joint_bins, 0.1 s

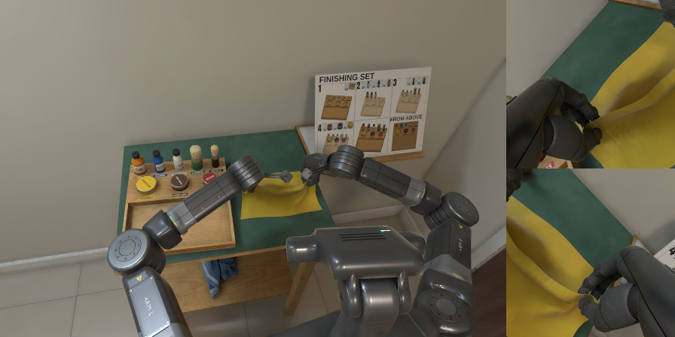R joints 84 52 -62 112 56 -84 51, 557 -220 55, 0 0 -100, 100 5 0, 0, tips 16 39 122, 23 52 125, 6 51 123, -10 43 56, -22 42 51. L joints 95 15 -75 90 55 -79 51, 585 -39 54, 1 -1 -100, -93 36 -1, 0, tips 17 -41 122, 23 -55 125, 6 -55 124, -10 -43 56, -22 -42 51. Torso joints 165. Base. Camera 19 189 842, 61 -25 -75, -32 -94 5

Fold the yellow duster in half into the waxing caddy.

132 126 130 127 131 124 127 0 128 128 128 128 128 128 128 128 128 128 128 128 128 128 128 131 127 130 127 131 125 126 2 128 128 128 128 128 128 128 128 128 128 128 128 128 128 128 128 128 128 128
